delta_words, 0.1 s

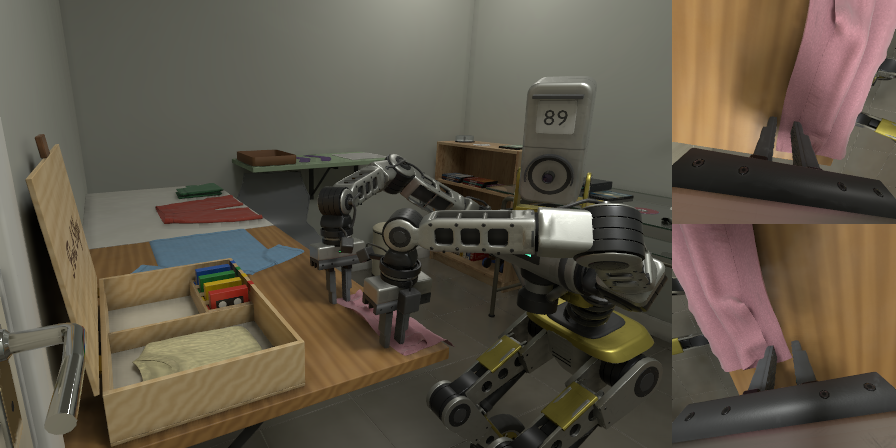R 10 409 876, 5 99 -9, -90 0 -45, 22. L 103 409 704, -4 99 9, 89 0 45, 21. Base. Camera 423, 0 27 96, 100 -1 0

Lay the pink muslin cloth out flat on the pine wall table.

R right 2 down 3 away 1 tipaway 0 close 6 L right 2 down 3 away 1 tipaway 0 close 4
